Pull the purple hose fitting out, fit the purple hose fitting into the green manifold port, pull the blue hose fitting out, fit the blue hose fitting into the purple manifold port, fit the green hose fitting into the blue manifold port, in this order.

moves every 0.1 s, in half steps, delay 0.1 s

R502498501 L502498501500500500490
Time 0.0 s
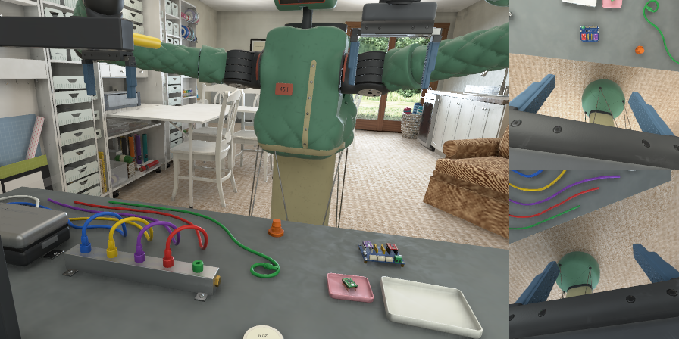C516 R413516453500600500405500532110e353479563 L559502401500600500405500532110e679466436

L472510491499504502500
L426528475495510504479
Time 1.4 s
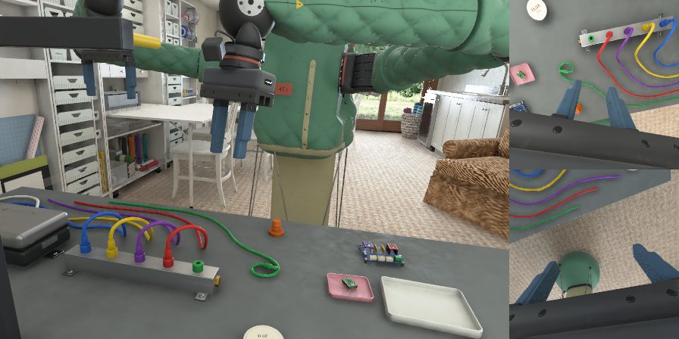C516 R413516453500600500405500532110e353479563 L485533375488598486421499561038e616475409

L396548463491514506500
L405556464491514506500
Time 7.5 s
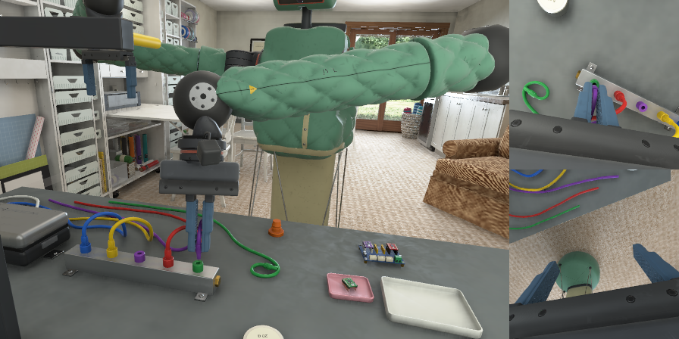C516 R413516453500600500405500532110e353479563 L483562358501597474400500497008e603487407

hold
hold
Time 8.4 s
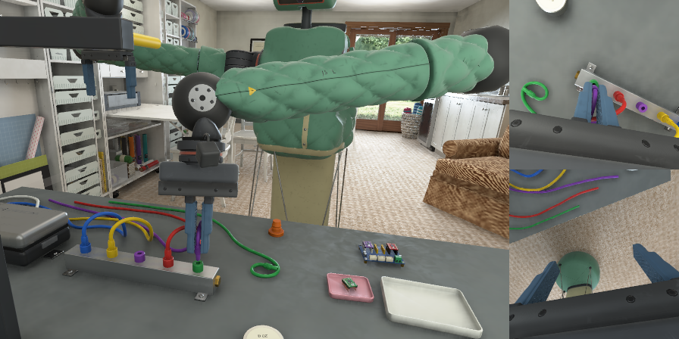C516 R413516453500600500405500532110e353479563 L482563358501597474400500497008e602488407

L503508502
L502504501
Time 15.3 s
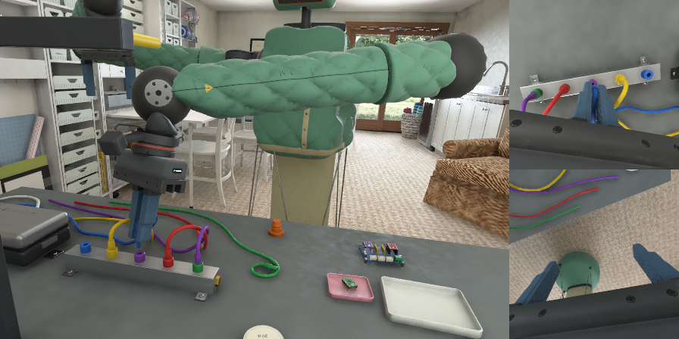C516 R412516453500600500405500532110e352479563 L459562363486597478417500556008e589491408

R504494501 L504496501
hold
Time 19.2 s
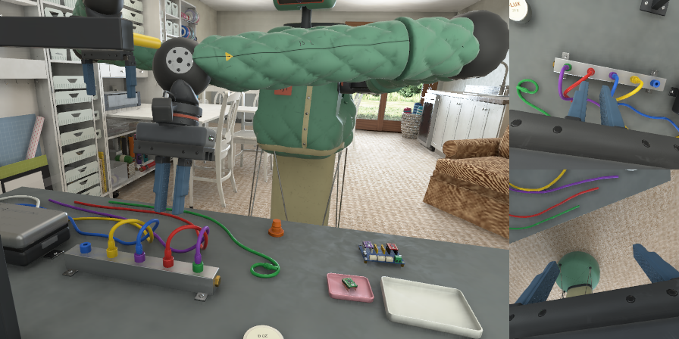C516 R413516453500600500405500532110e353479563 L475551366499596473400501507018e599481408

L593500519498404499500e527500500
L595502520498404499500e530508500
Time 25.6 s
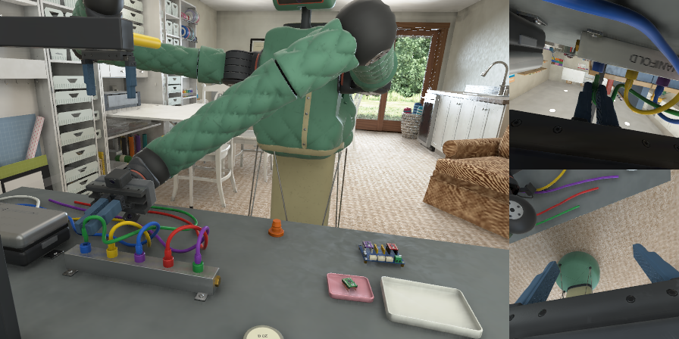C516 R413516453500600500405500532110e353479562 L435560367480521404598500479008e552477418

hold
L502500501
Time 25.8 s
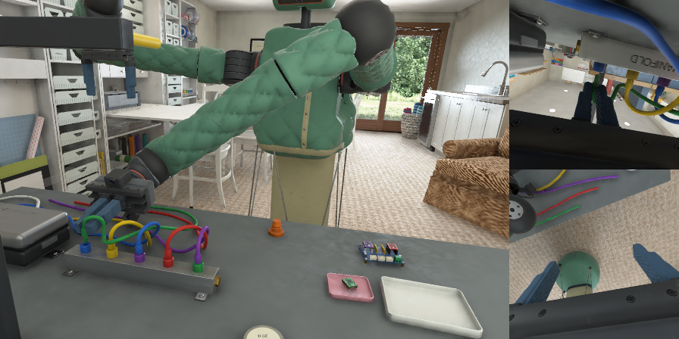C516 R413516453500600500405500532110e353479562 L435561367480521404598500479008e551477418

L502500501
L502506501
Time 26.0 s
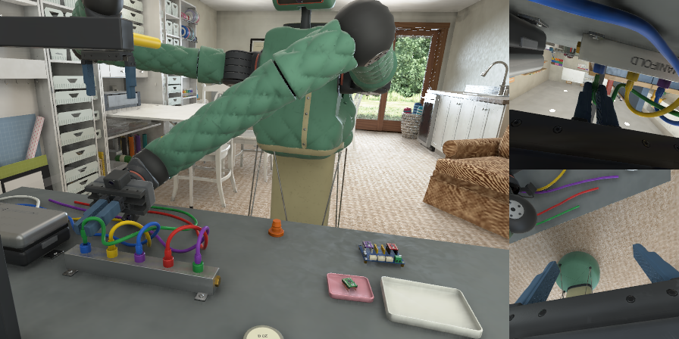C516 R413516453500600500405500532110e353479562 L435561367480521404598500479008e551477418

L502510501
L503508502
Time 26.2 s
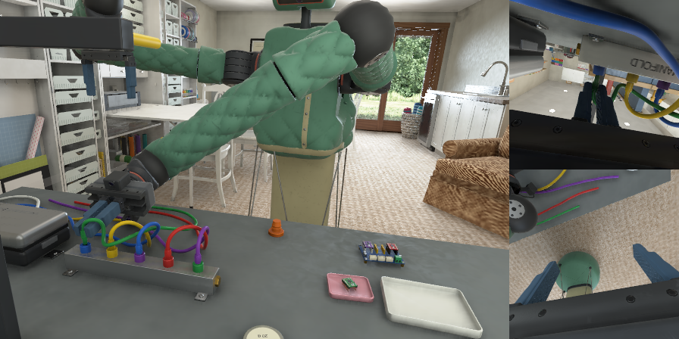C516 R413516453500600500405500532110e353479562 L435562366480520404598500479008e551478418

hold
hold
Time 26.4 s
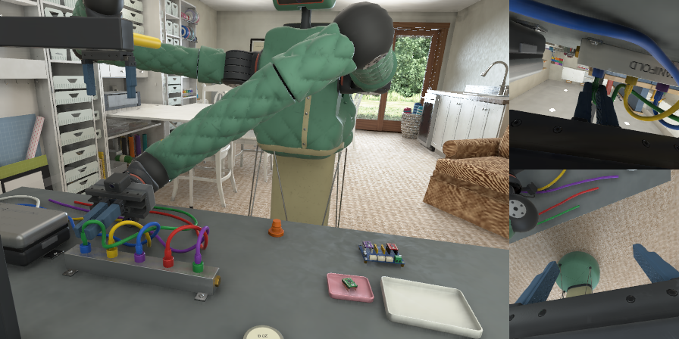C516 R413516453500600500405500532110e353479562 L435562366479520404598500479008e551479418

L502508501
L503514502
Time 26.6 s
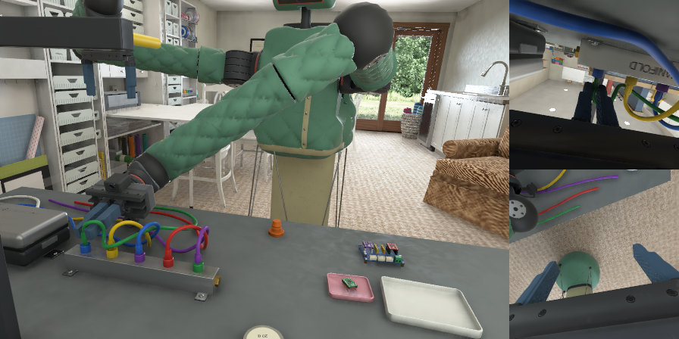C516 R413516453500600500405500532110e353479562 L435563366480520404598500479008e551479418

L503518502
L503524502e498544496
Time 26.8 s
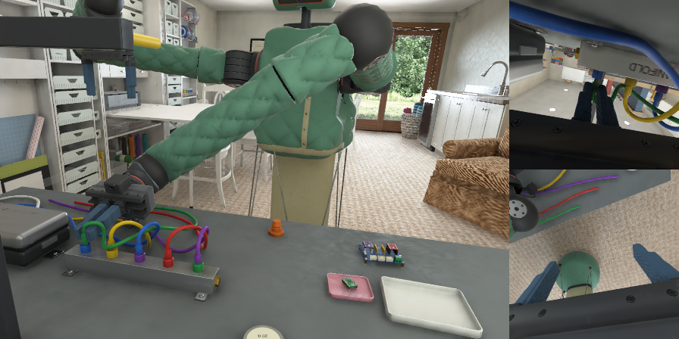C516 R413516453500600500405500532110e353479562 L435563366479519404598500479008e551480418

Le505548494
Le508544493
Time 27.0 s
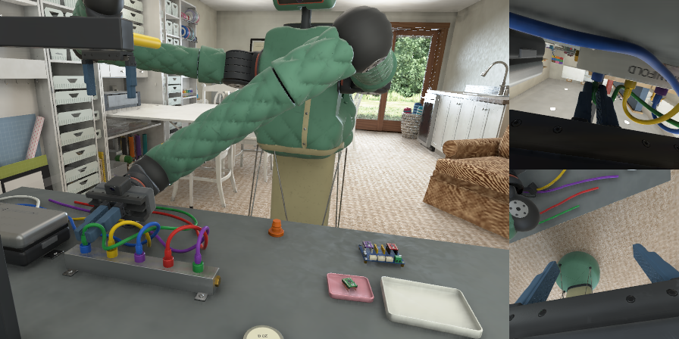C516 R413516453500600500405500532110e353479562 L435564366480519404598500479008e552483417

L503506502
L503496502
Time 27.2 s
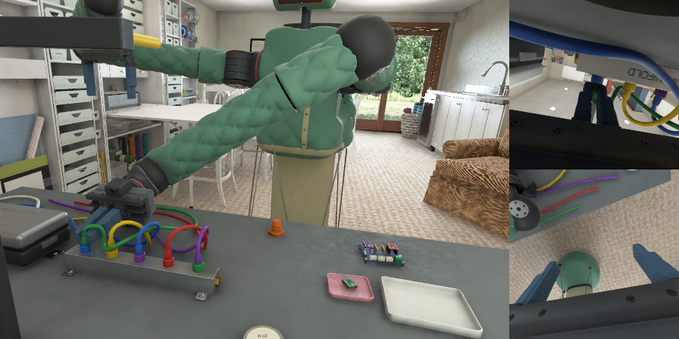C516 R413516453500600500405500532110e353479562 L435564366480519404598500479008e553485416

L503494502
hold
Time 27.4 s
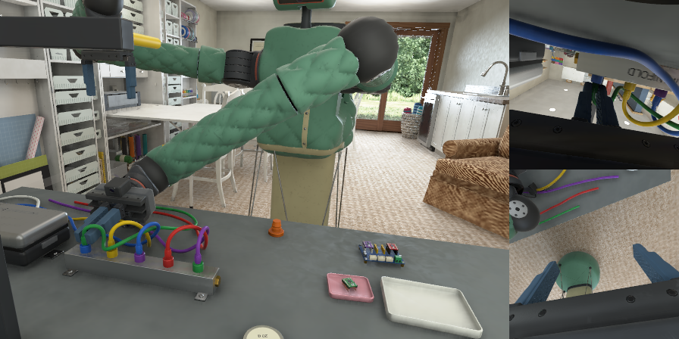C516 R413516453500600500405500532110e353479562 L435564366480520404598500479008e554484416

hold
hold
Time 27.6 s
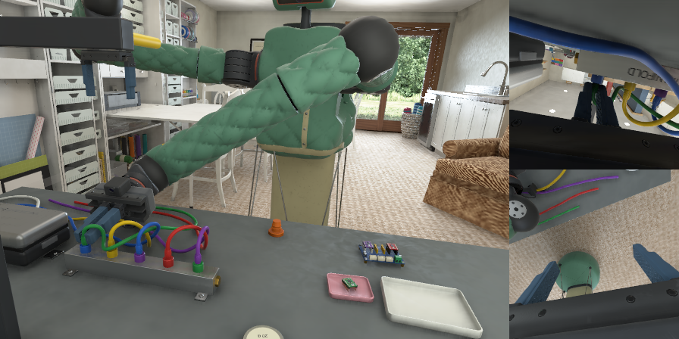C516 R413516453500600500405500532110e353479562 L435564366480521404598500479008e554484416

L503494502500500500520
hold
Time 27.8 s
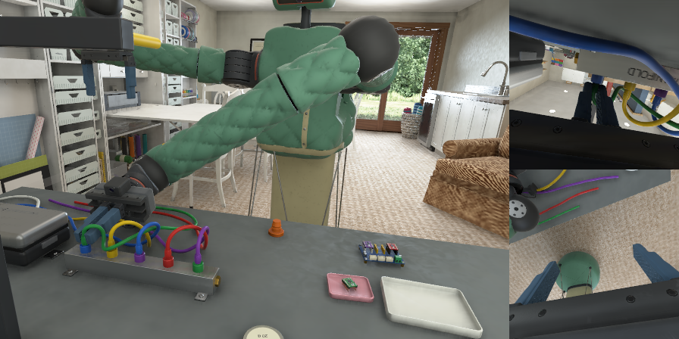C516 R413516453500600500405500532110e353479562 L435564366480521404598500479008e554484416

hold
hold
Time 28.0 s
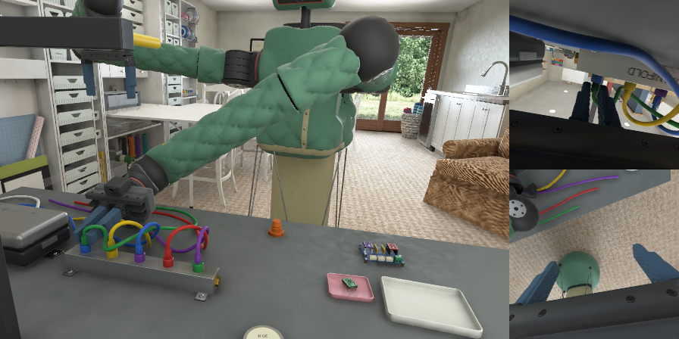C516 R413516453500600500405500532110e353479562 L435564366479521404598500479028e554484416

L505496504
L508488516
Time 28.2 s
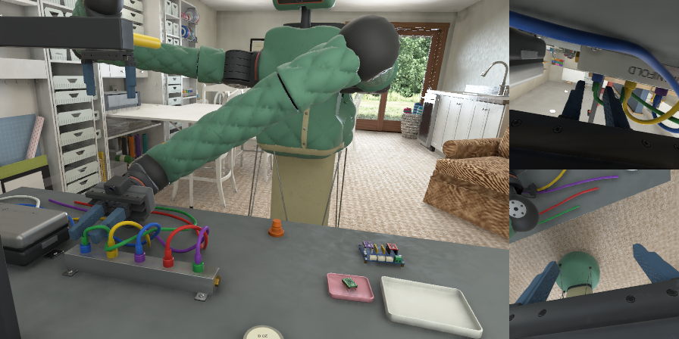C516 R413516453500600500405500532110e353479562 L435564367479521404598500479028e554484416

L511476533
L514450548
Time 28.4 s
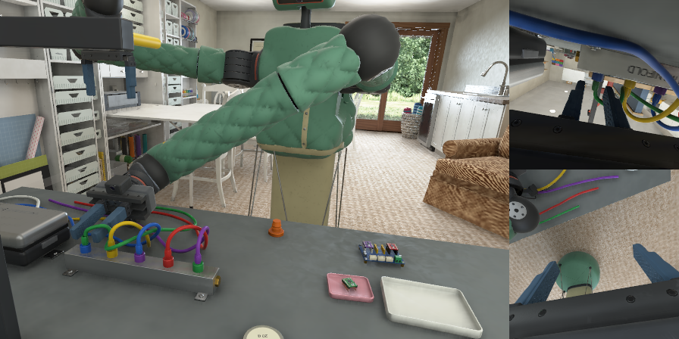C516 R413516453500600500405500532110e353479562 L436562370479521404598500479028e555482416

L514426558
L516410559e506450505
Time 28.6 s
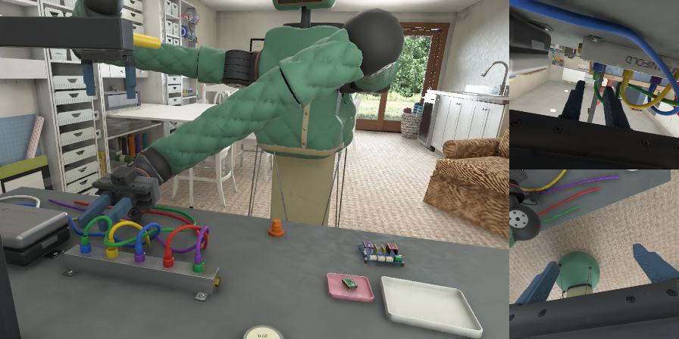C516 R413516453500600500405500532110e353479562 L437554376479521404598500479028e557477416

L514414552e504448508
L508444533
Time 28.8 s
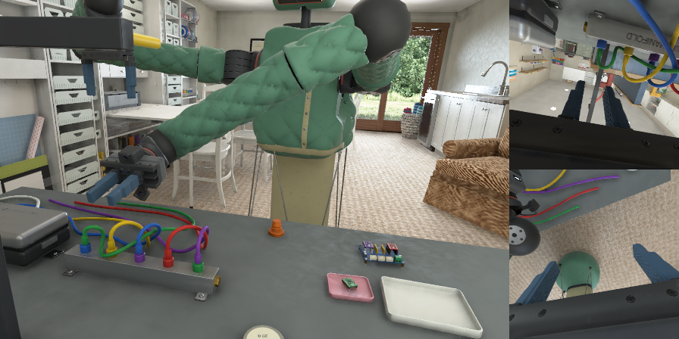C516 R413516453500600500405500532110e353479562 L439545382479521404598500479028e559470416

hold
L502498501
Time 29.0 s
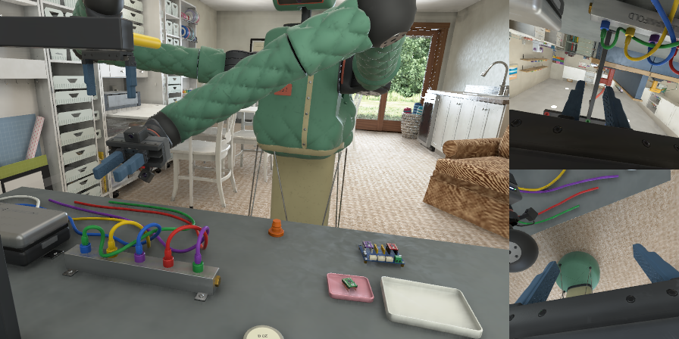C516 R413516453500600500405500532110e353479562 L439543384479521404598500479028e559468417

hold
hold
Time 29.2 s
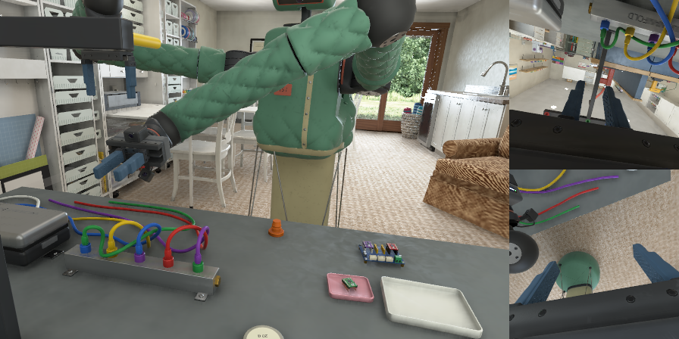C516 R413516453500600500405500532110e353479562 L439543383480521404598500479028e559468417

hold
hold
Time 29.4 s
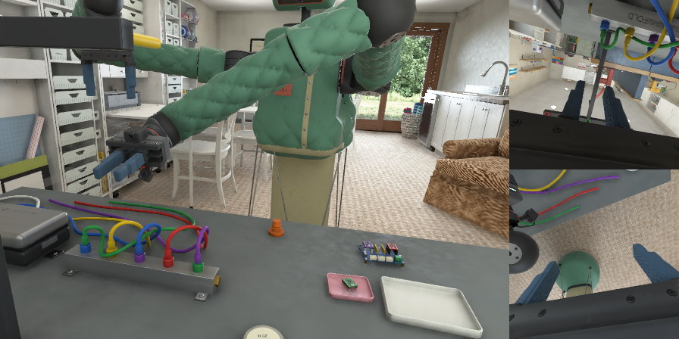C516 R413516453500600500405500532110e353479562 L439543383480521404598500479028e559468417

hold
hold
